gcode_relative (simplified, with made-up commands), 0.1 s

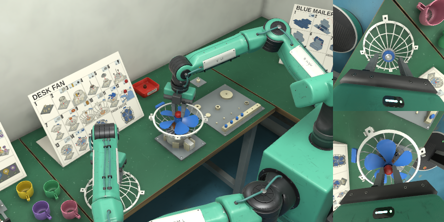R 585 50 147, 1 1 -100, -89 -46 -1, 24. L 556 407 80, 0 -1 -100, 88 47 0, 58. Base. Camera -219 899 1168, 54 -53 -65, -69 -72 1

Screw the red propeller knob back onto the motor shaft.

T1 G91 G1 X-0.2 Y-0.2 Z1.0 A0.2 B0.2 C-2.3 S0.0
